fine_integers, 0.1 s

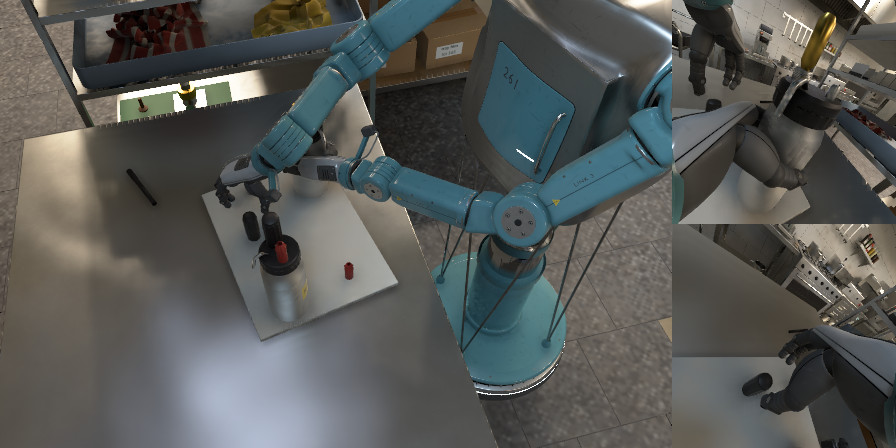R 605 -197 952, 0 1 -100, 70 -72 0, 62, tips 15 8 125, 24 85 125, 6 85 125. L 430 -276 941, -17 -89 -43, -98 19 0, 71, tips 16 -8 125, 21 -99 126, 4 -90 126. Base. Camera 758 554 1888, -25 -53 -81, -89 46 -3
60540,-19748,95182,-29068,-11772,-7,6163,1502,844,12451,2431,8500,12506,617,8514,12515,42999,-27588,94125,13592,-16417,8576,7142,1578,-791,12452,2119,-9904,12581,377,-8962,12618,0,0,0

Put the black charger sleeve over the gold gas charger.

60617,-19735,94187,-29212,-11573,30,6186,1507,776,12449,2430,8518,12506,615,8532,12518,43023,-27495,93782,13677,-16441,8474,5629,1610,-3869,11957,2115,-8985,12809,323,-7675,12448,-5,-23,0
